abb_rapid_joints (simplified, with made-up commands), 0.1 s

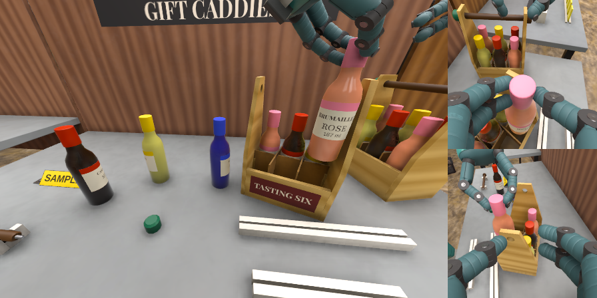R joints 87 95 -81 90 164 -65 7, 476 -297 340, 18 84 -51, 98 -21 -1, 34, tips 0 -26 145, 12 25 146, -12 25 146. L joints 93 36 -68 96 -82 40 -99, 452 -171 307, 8 -81 -58, -100 -9 0, 20, tips 0 19 145, 12 -18 147, -12 -18 147. Torso joints 481. Base. Head 2 29. Camera 199 2 283, 88 2 -48, 3 -100 0
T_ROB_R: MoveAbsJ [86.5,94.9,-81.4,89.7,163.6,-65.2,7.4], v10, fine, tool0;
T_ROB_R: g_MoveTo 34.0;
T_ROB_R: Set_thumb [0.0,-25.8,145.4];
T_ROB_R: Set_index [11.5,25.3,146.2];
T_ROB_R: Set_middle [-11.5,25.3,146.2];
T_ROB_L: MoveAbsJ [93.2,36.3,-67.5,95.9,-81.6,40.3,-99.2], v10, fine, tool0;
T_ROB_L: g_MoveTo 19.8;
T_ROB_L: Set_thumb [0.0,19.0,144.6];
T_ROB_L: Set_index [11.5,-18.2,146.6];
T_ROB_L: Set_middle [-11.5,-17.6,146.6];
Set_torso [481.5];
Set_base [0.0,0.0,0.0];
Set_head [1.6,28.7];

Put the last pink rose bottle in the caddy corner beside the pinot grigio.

T_ROB_R: MoveAbsJ [86.5,94.9,-81.4,89.7,163.7,-65.2,7.4], v10, fine, tool0;
T_ROB_R: g_MoveTo 34.5;
T_ROB_R: Set_thumb [0.0,-25.5,145.3];
T_ROB_R: Set_index [11.5,25.2,146.1];
T_ROB_R: Set_middle [-11.5,25.4,146.1];
T_ROB_L: MoveAbsJ [92.2,35.8,-67.9,95.6,-82.0,39.8,-100.2], v40, fine, tool0;
T_ROB_L: g_MoveTo 4.8;
T_ROB_L: Set_thumb [0.0,-3.9,133.3];
T_ROB_L: Set_index [11.5,2.1,138.4];
T_ROB_L: Set_middle [-11.5,2.5,137.7];
Set_head [1.5,28.7];
